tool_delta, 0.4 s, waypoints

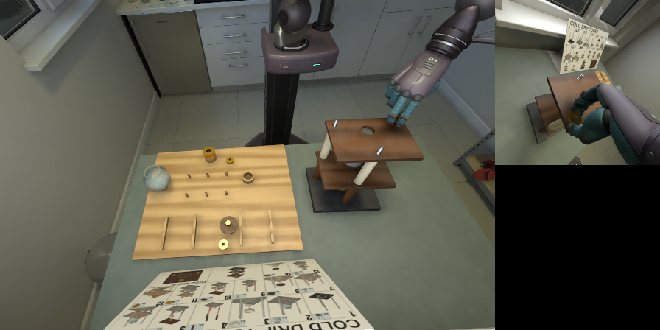R 345 384 397, 1 100 0, -77 1 -64, 20, tips 14 28 124, 23 63 125, 6 63 126, -9 41 58, -21 40 52. Base. Camera 662, -4 82 58, 100 5 0

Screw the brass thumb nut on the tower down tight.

R501500500498499597485t502516495i499494498m499490496r499501499l500500500 B500500500
